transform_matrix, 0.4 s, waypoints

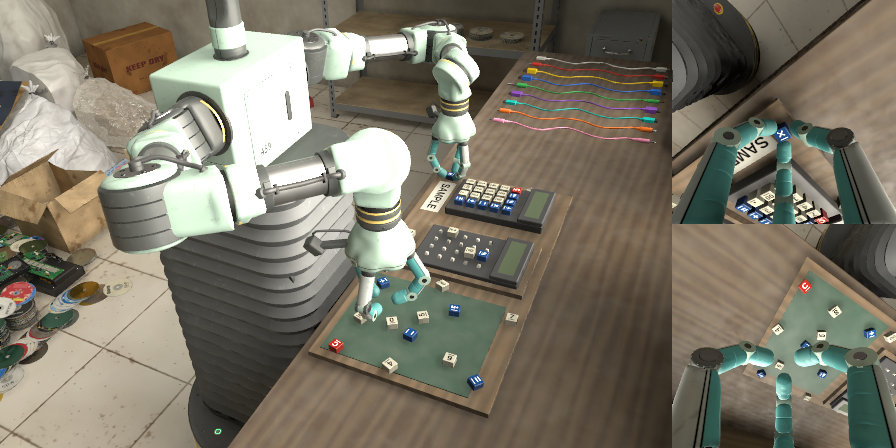R 473 -299 139, 0 0 -100, -1 100 0, 26, tips 0 -21 133, 18 10 133, -18 10 133. L 378 276 30, 0 0 -100, 12 99 0, 19, tips 0 16 147, 16 -9 146, -16 -9 147. Base. Camera 769 -892 744, -43 70 -57, 88 47 -8
right matrix: -1.000 -0.009 0.002 0.473 -0.009 1.000 0.000 -0.299 -0.002 0.000 -1.000 0.139; gripper: 0.026; thumb: 0.000 -0.021 0.133; index: 0.018 0.010 0.133; middle: -0.018 0.010 0.133
left matrix: -0.993 0.120 0.000 0.378 0.120 0.993 -0.003 0.276 0.000 -0.003 -1.000 0.030; gripper: 0.019; thumb: 0.000 0.016 0.147; index: 0.016 -0.009 0.146; middle: -0.016 -0.009 0.147
base: 0.000 0.000 0.000

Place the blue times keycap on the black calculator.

right matrix: -1.000 -0.010 0.002 0.473 -0.010 1.000 0.002 -0.299 -0.002 0.001 -1.000 0.139; index: 0.018 0.011 0.132; middle: -0.018 0.011 0.132
left matrix: -0.993 0.120 -0.001 0.378 0.120 0.993 -0.003 0.276 0.001 -0.003 -1.000 0.029; gripper: 0.014; thumb: 0.000 0.011 0.147; index: 0.012 -0.007 0.145; middle: -0.012 -0.007 0.145
